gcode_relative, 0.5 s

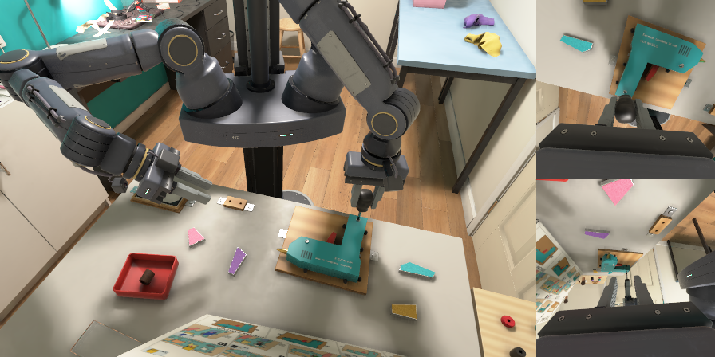R 412 -134 163, 0 78 -62, -100 0 0, 30. L 420 205 110, -1 -2 -100, -17 -99 2, 31. Base. Camera 850 -16 616, -72 2 -70, 6 100 -2

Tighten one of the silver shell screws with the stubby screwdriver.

T2 G91 G1 X-1.4 Y-1.3 Z-1.8 A0.2 B0.0 C-56.0 S0.0
